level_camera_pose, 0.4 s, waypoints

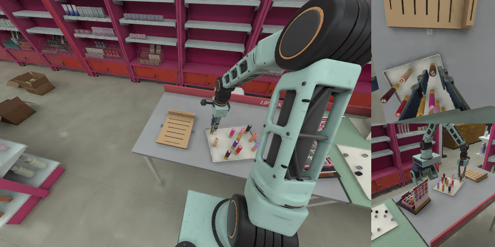R 169 586 467, 0 100 0, -6 0 100, 31. Base. Camera 672, 0 77 64, 100 0 0
R542647367500600500494500600031 B500500500

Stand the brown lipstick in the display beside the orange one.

R542648367500600501494499600031
